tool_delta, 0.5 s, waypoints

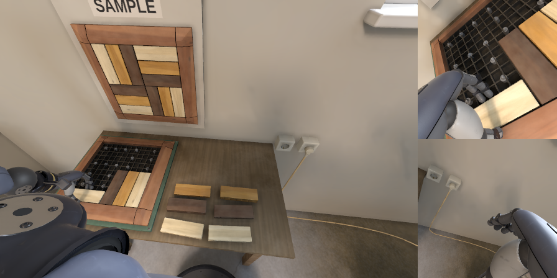R 464 269 76, 0 100 0, 41 0 91, 96, tips 15 -12 123, 21 106 124, 4 106 125, -13 107 122, -28 104 102. L -475 609 286, 1 98 -19, -8 -19 -98, 49, tips 14 -15 125, 24 -79 125, 6 -79 125, -10 -43 56, -22 -42 51. Base. Head 24 47. Camera 654, 0 73 68, 100 0 0

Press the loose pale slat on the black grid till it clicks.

R500500500 L502507486500501495504t501502500i500499500m500499500r500502507l500502507 B500500500
